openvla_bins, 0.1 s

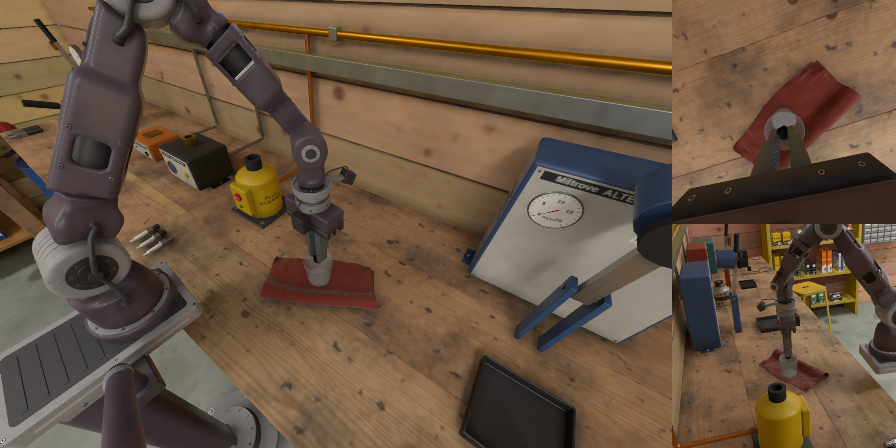R -41 65 567, 1 72 69, 75 45 -48, 15. Camera 531, 0 -73 -69

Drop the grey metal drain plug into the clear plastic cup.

128 135 134 128 128 128 24
